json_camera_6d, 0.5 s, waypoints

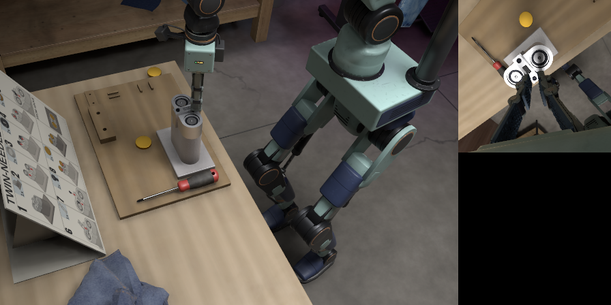R -75 -122 1211, -9 64 77, -1 -77 64, 15. Camera 1851, 9 -63 -77
{"arm": {"position": [-0.075, -0.122, 1.211], "rotation": [-0.996, -0.049, -0.078, -0.012, -0.770, 0.638], "gripper": 0.015}}

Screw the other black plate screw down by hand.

{"arm": {"position": [-0.075, -0.122, 1.211], "rotation": [-0.996, -0.056, -0.073, -0.003, -0.770, 0.638], "gripper": 0.007}}
